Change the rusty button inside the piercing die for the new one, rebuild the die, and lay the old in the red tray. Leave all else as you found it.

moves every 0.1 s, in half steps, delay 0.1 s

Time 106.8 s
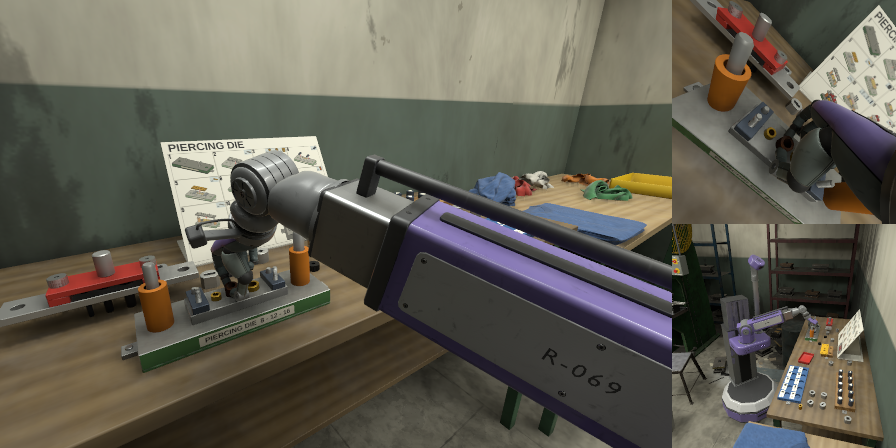C519 R459571362500600500441501581000t519534605i518562604m507533570r492528564l483531557e499527329

hold
hold
Rt502526481i505478484
Rt500509495i501492496r500500499
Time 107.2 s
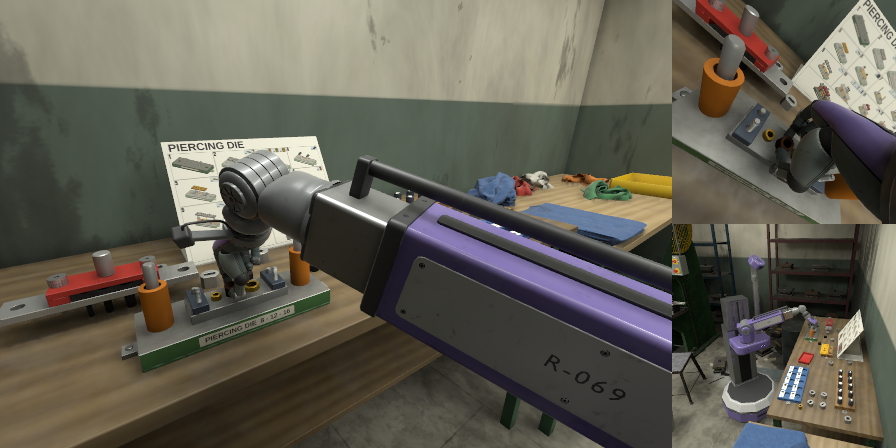C519 R459571363500600500445500584000t519534605i519562604m507533570r492528564l483531557e498527329

Rt500499500i500501500r500499500
Rr499500500
Rt500499499i500500499r500500499
Rt500499499i500500499r500501500
Rt500497499i499502500
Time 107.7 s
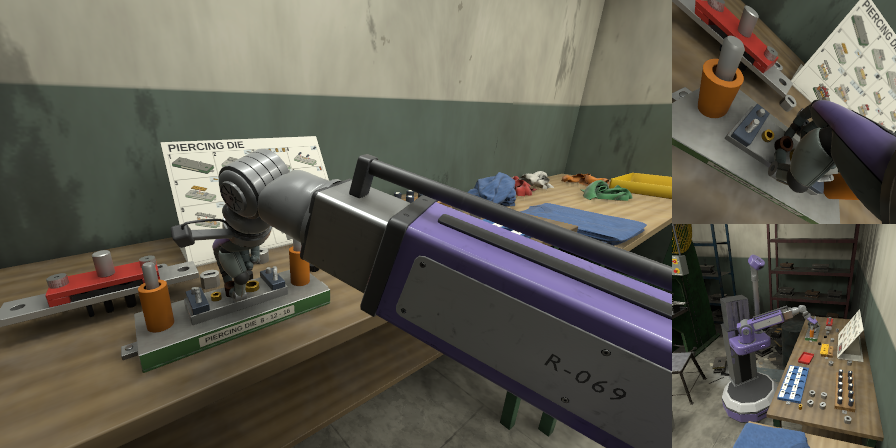C519 R459571363500600500445500584002t519531606i518564604m507533570r492528565l483531557e498527329

Rt499493499i499506500m500500505r500500503l500500504
Rt499493500i499507501m500501510r499501505l499500505
Rt499497499i500504501m499502511r499501505l500500506
R502496500i500500501m499503510r500501504l500501509
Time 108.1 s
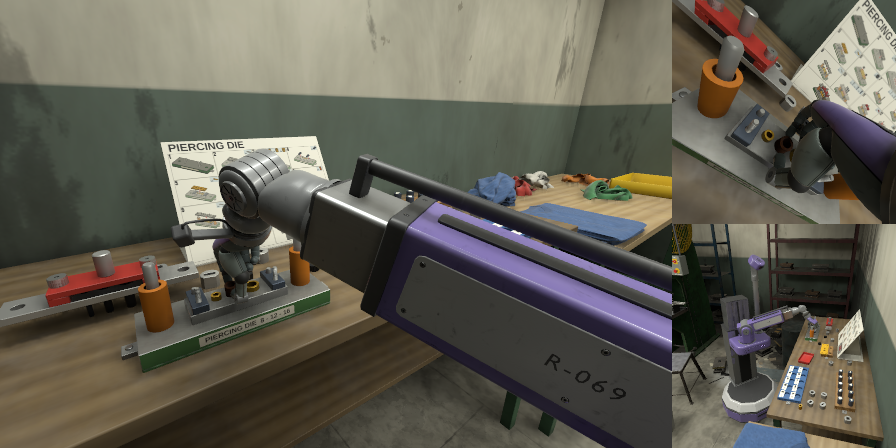C519 R459571363500600500445500584013t518524605i517571605m507533579r491529570l482531561e498527329

R502482500m499503507r500501503
R502466500m500501503r500501503l500501504
R500458500m500501503r500501503l500501502
R500462500r500501503l500501502
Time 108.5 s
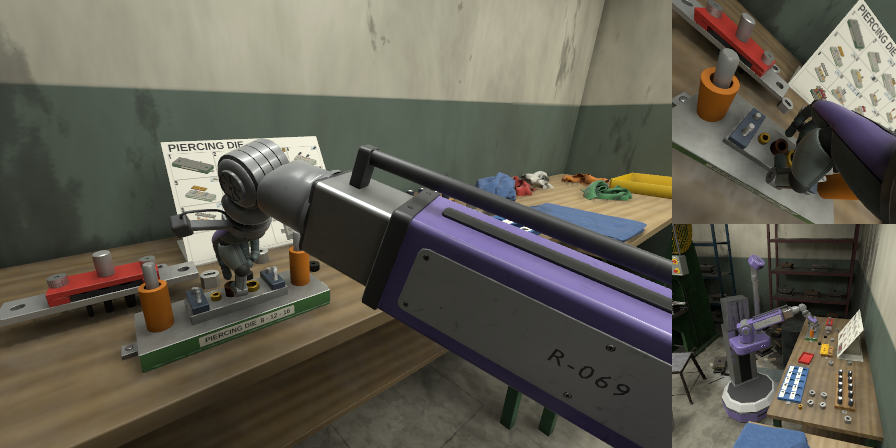C519 R459566363500600500445500584013t518525604i517570605m506536585r492531575l482532567e498523329

R502476498l500501502
R502488498r500500502
Rl500500501
Rl501500502
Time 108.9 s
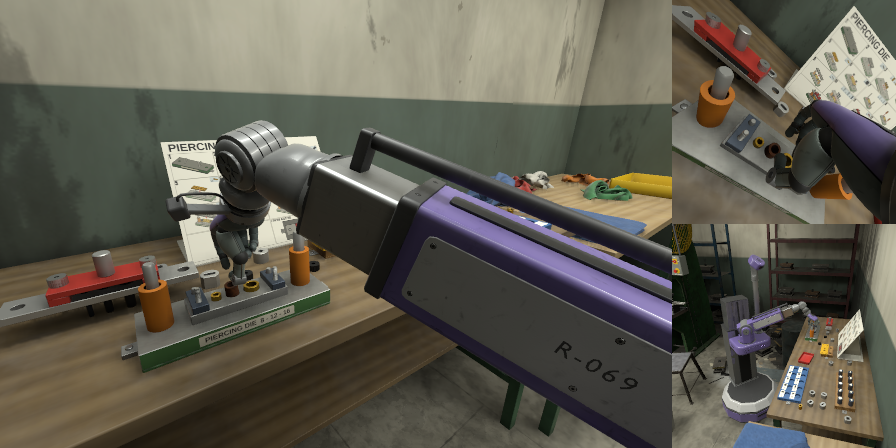C519 R459563363500600500445500584013t518525604i517570605m506536587r492531578l482533570e498520329

hold
Rt500500501i500501502m500501501
Rt500495506i499509509m499506511
Rt501484515i500520514m498520527
Rt500472516i502528511m498549534
Rt499473510i506523504m501559523
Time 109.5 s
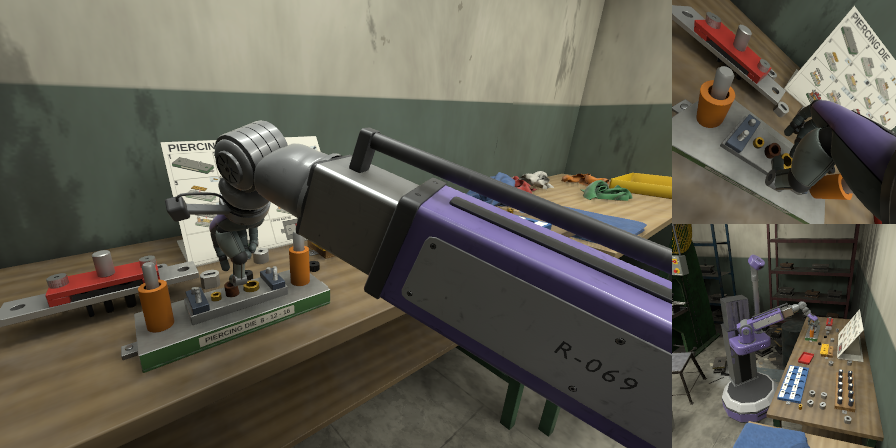C519 R459563363500600500445500584037t518515615i517585618m505549607r492531579l482532571e498520329

Rt497481503m502547508
Ri504505499m502524500
Rt499496500
Rt499498500
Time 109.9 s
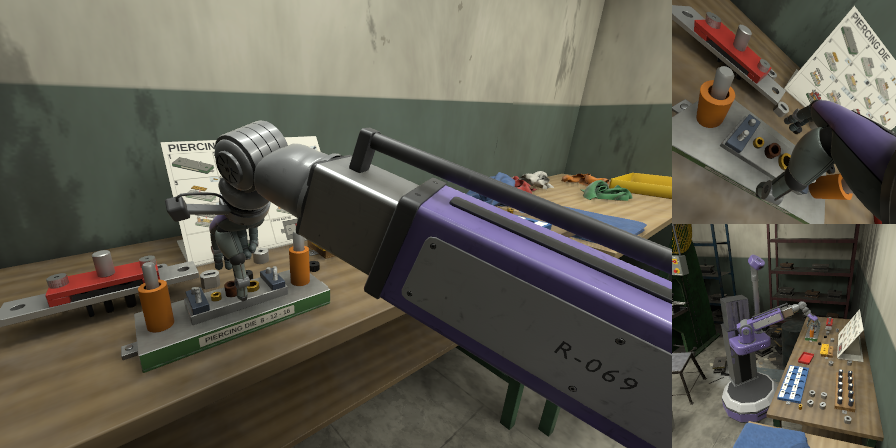C519 R459563363500600500445500584093t516491622i523603619m506604623r492531579l482532571e498520329

Rt499505500i501497501m500495500
Rt499509500i500494502m500491500
Rt500511500i500491503m500489500
Rt500511500i500490503m500489500
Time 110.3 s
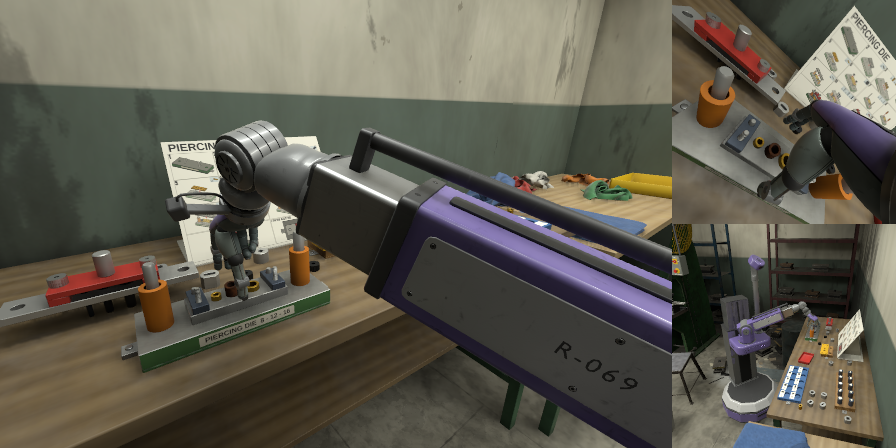C519 R459563363500600500445500584086t515497622i524599621m506598623r492531579l482532571e498520329

Rt500511500i500489502m500489500
Rt500511500i500489501m500489500
Rt500509500i500489500m500489500
Rt500506500i500490500m500489500
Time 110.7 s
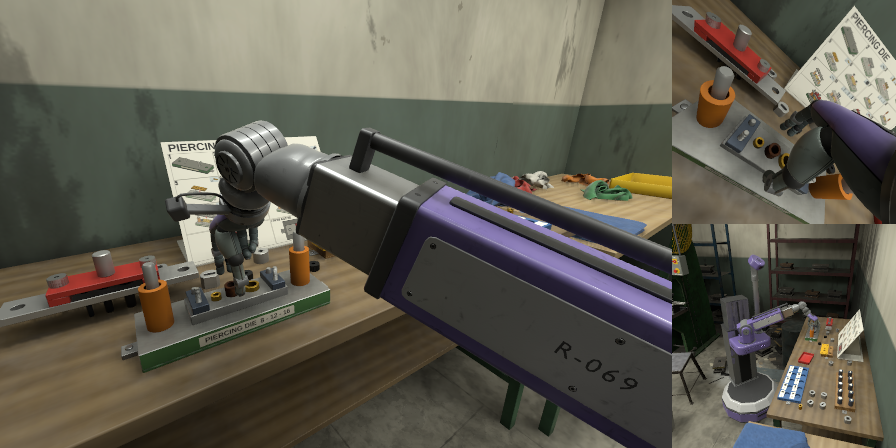C519 R459563363500600500445500584059t515510622i523585623m506584623r492531579l482532571e498520329

Rt500505500i500490500m500489500
Rt500505500i500494500m500495500
Rt500506500i500495500m500495500
Rt500507500i500496500
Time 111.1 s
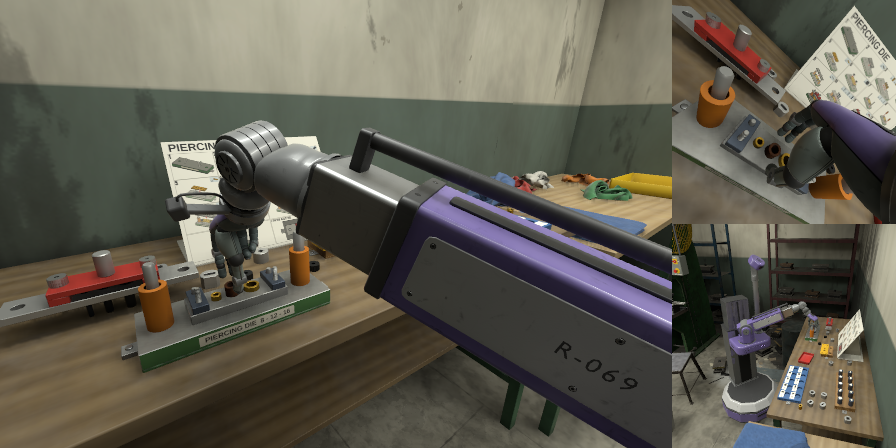C519 R459563363500600500445500584041t515518622i524574623m506573623r492531579l482532571e498520329

Rt500501499m500496499
Rt502522493i499486497m500487495r500499497l500499498
Rt500501500i500499500m501500500r499500499l500500501
Rt500502500i500499500m500500501l500500501
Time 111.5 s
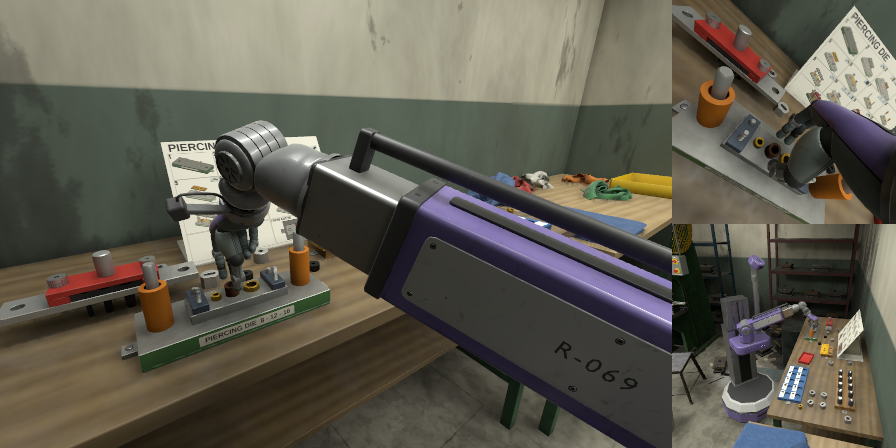C519 R459563363500600500445500584018t516531619i523564622m506564621r492531577l482532570e498520329

R502502500t499493502i501506501m500506502
R502506500t499497501m500503501
R502510500
R500510500
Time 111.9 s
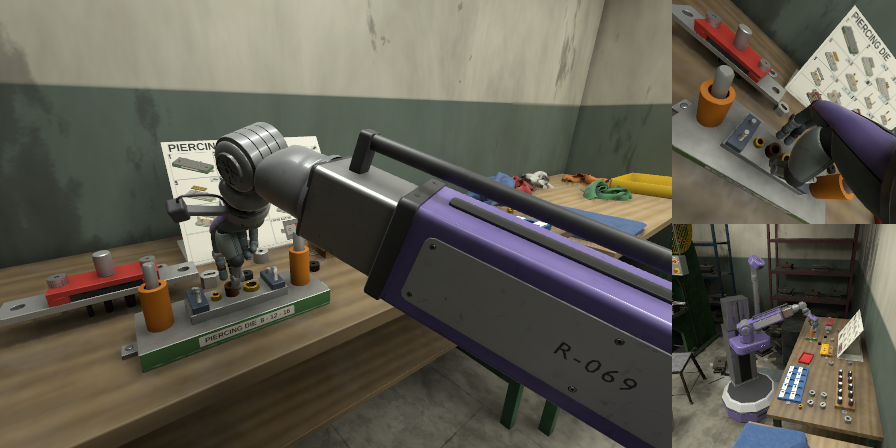C519 R459564363500600500445500584029t515525621i524570623m506569623r491531578l482532570e498521329

R500510500
R500510498
R502510498
R502510498
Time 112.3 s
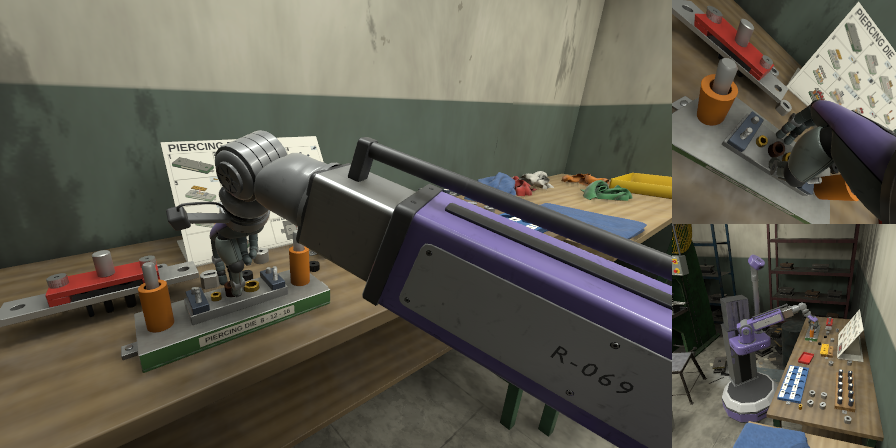C519 R459566363500600500445500584030t515525622i524570623m506570623r491531578l482532570e498523329

R502508500
hold
hold
Rt500504500i500498500m500496500
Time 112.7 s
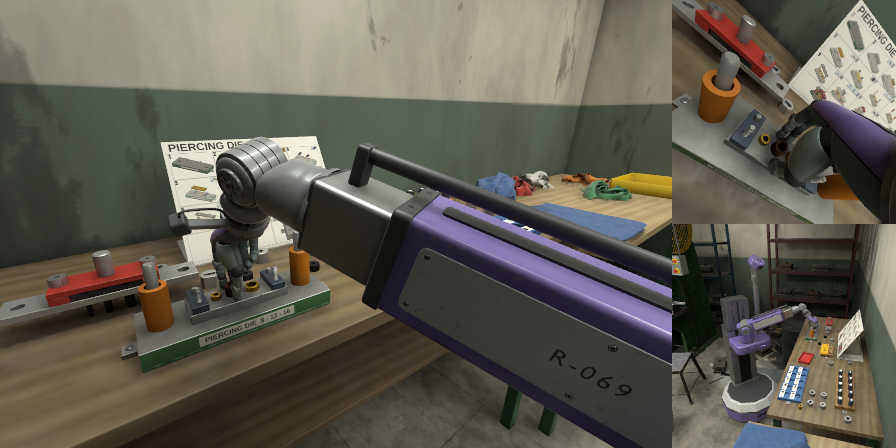C519 R459567362500600500445500584030t515525622i524570623m506570623r491531578l482532570e498524329

Rt500505500i500495500m500495500
Rt500505500i500492500m500495500
Rt500504500i500496500m500495500
Rt500504500i500496500m500496500
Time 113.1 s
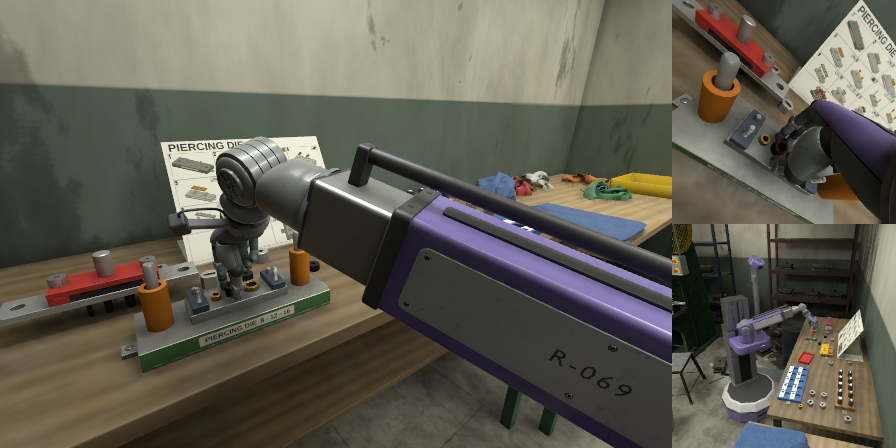C519 R459567362500600500445500584019t515529622i524564623m506564623r491531578l482532570e498524329

Rt500504500
Rt500504500
Rt501512496i498493498m499494497r500500498l501500499
Rt503523490i497486496m499487494r501499496l502499497
Rt504527487i497484495m499486493l502499496
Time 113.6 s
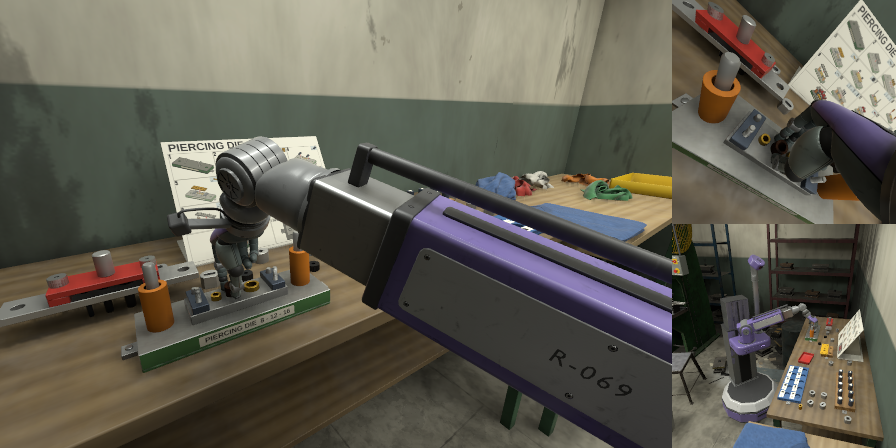C519 R459567362500600500445500584013t515533621i523562623m506560622r491531577l482532569e498524329

Rr500499496l502499496
Ri498484495m500488495r500499496l502499496
R500500502496498499500t503524489m500491496r500499496l501499496
R497500505491498494500t502521491i498486496m500493497r500499496l501499496
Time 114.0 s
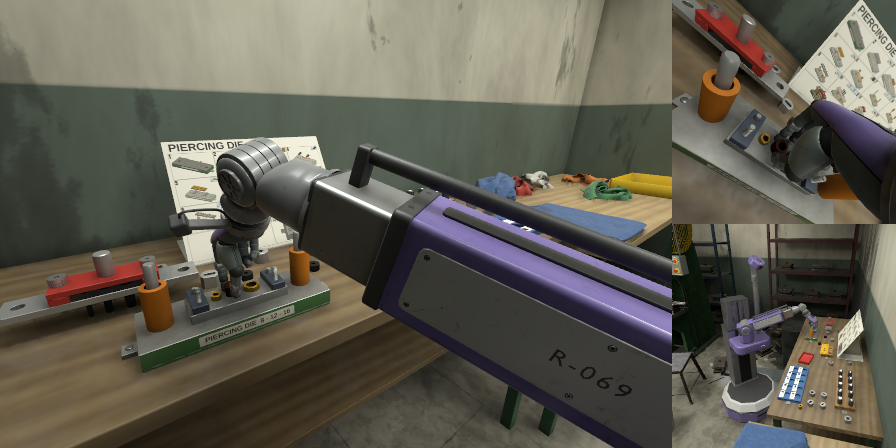C519 R459567363500600500445501584011t516534621i525561623m506557621r492530573l484530564e498524329

R495498505489500494500t501518493i497489497m500495498r500499496l501500497
R497496504t501515494i497491498m501497499r500499496l501500497
R502496498504500503500t501513495i498493498m501498499r500499496
R506494491516500511500t501511496i499493498m500499499r500499496l500501498
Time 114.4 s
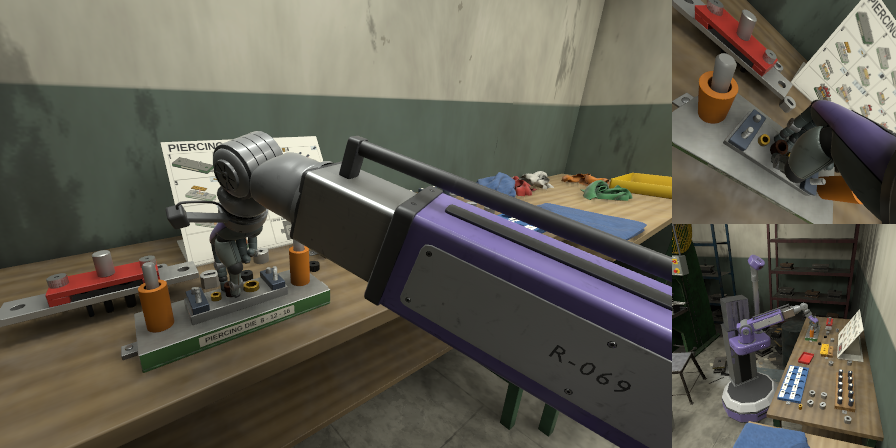C519 R458567363503600496445505583012t515533621i524561623m506558622r492528568l484530559e496523331

R508494489520500514500t501507498i499495499m500500501r500500496
R506494491t501505498i499496499
R502494500498500498500t501505499
R496494509484500489500t501504499m500499499r499501498
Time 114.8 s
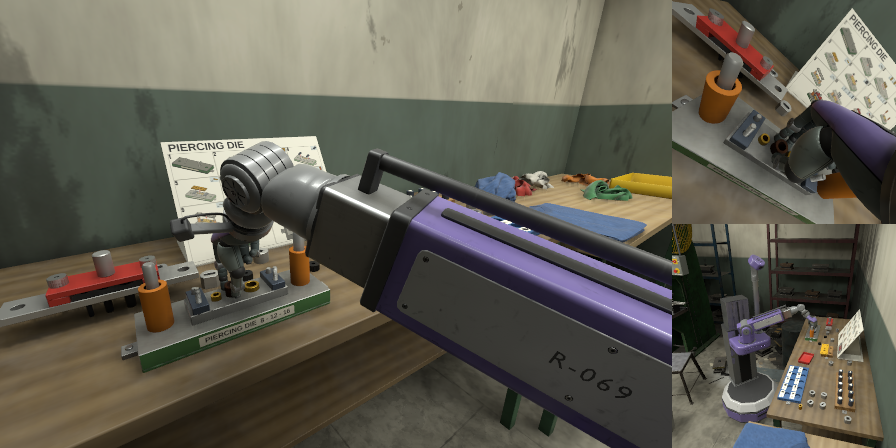C519 R459567362498600504445496583013t514533621i525562623m506560623r492528566l483531557e500525327

R494494511480500488500t501506498i498494498m500498498l500500502
R496494507t501507498i498495499m500498499l500500501
R502494498502498500500t502511497i499493499m500496499
R508494491516500509500t503519493i499490497m500493497
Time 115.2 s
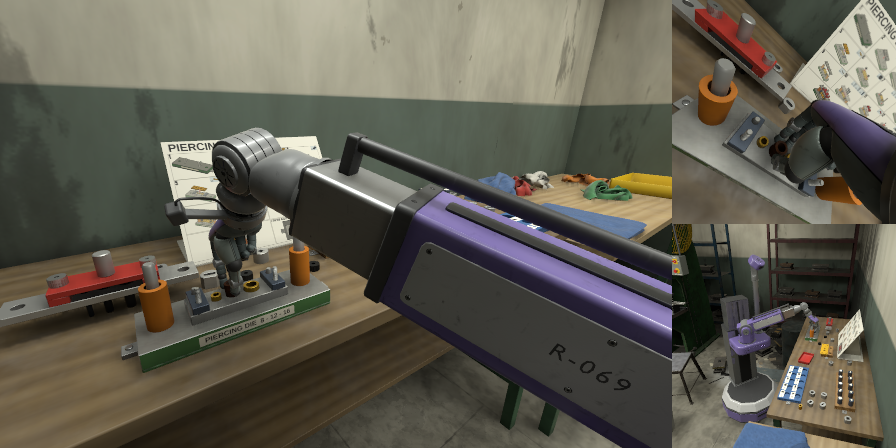C519 R458566363503600496445505583014t514532621i524561623m506560623r492529565l483531558e496522331

R509494487520500514500t504524490i498486496m500489496
R508494491t503519493i497488497m500492497r500500498
R502494500498500500500t503515494i497489497m500494497l501500500
R496496509484500489500t502511496i498491498m500495498r500500497
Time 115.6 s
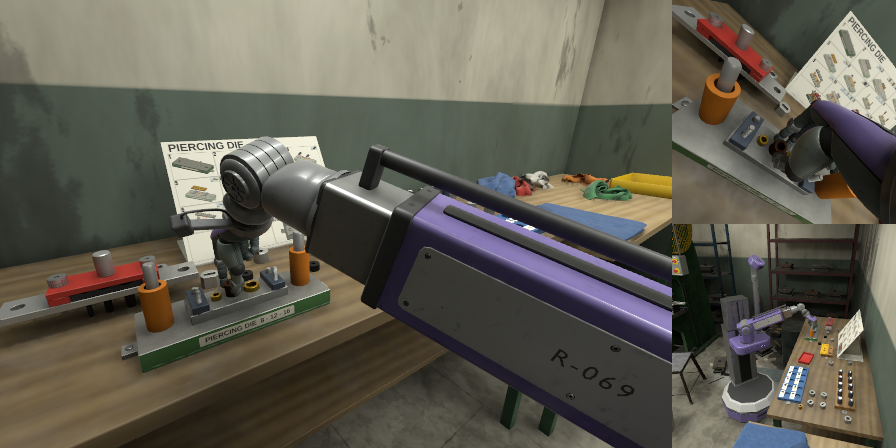C519 R459565362497600504445496583011t514533621i524561623m506558622r492529565l483531557e500524327

R494494511482500488500t502509497i498493498m500498499
R497490505t502507498i499494499m500499500r500500498
R502488498500500500500t501505499i499495499m500500501r500501499l501500502
R505488497504500503500t501504499i499496499r500501501l501500504
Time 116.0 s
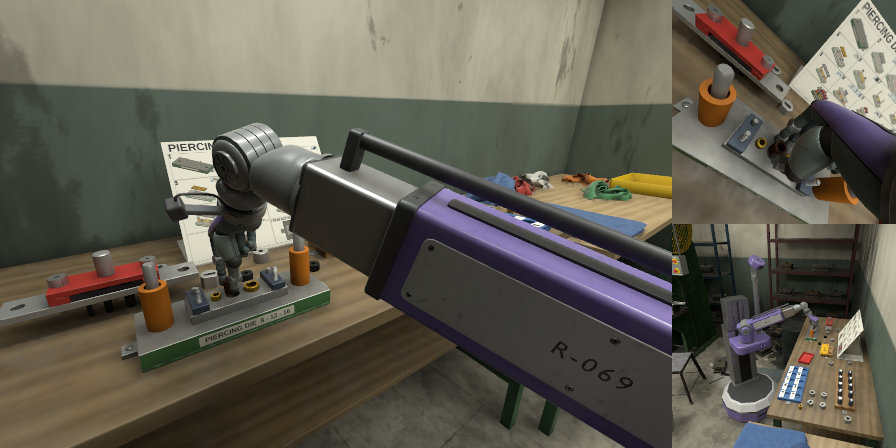C519 R458564363503600496445505583013t514532622i524561623m506559623r492529564l483531557e496520331

R505488497505500503500t501504499i499497499m500501500r499501503l501501505
R502488498505500503500t501503499m500500499r499500504l500501506
R502490498i499498499r499500504l500501505
R502494498r500500503l500500505
